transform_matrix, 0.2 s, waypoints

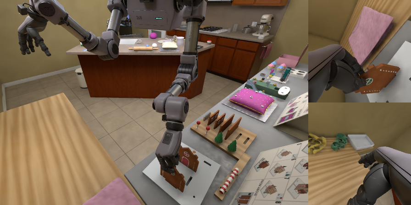R 550 -274 458, 9 2 -100, 23 -97 0, 96, tips 15 -12 123, 26 105 124, 5 106 125, -16 106 122, -40 102 103. L 560 361 130, 14 42 -90, -96 29 -1, 2, tips 15 -38 124, 21 -55 125, 5 -54 125, -12 -43 56, -28 -41 51. Base. Camera 855 456 630, -71 -40 -57, -48 88 -1
right matrix: 0.968 0.235 0.087 0.550 0.234 -0.972 0.021 -0.274 0.089 0.000 -0.996 0.458; gripper: 0.096; thumb: 0.015 -0.012 0.123; index: 0.026 0.105 0.124; middle: 0.005 0.106 0.125; ring: -0.016 0.106 0.122; little: -0.040 0.102 0.103
left matrix: -0.253 -0.958 0.135 0.560 -0.859 0.287 0.424 0.361 -0.445 -0.009 -0.895 0.130; gripper: 0.002; thumb: 0.015 -0.038 0.124; index: 0.021 -0.055 0.125; middle: 0.005 -0.054 0.125; ring: -0.012 -0.043 0.056; little: -0.028 -0.041 0.051
base: 0.000 0.000 0.000

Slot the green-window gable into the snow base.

left matrix: -0.254 -0.958 0.135 0.560 -0.859 0.287 0.424 0.361 -0.445 -0.008 -0.895 0.125; gripper: 0.000; thumb: 0.019 -0.072 0.107; index: 0.019 -0.036 0.116; middle: 0.005 -0.038 0.116; little: -0.028 -0.041 0.050
